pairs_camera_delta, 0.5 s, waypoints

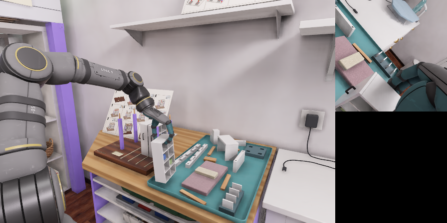R -18 95 688, 2 97 26, 87 11 -48, 31, tips 13 15 105, 20 60 106, 5 59 105. Base. Camera 438, -2 -97 -26

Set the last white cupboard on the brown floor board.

position x=-55 y=-33 z=+42 rotation rx=-0.8 ry=-34.6 rz=-9.4 grip=-3 thumb thumb_x=+0 thumb_y=+2 thumb_z=+0 index index_x=+0 index_y=-1 index_z=+0 middle middle_x=+0 middle_y=+0 middle_z=+0 | base forward=+0 left=+0 turn_left=+0.0
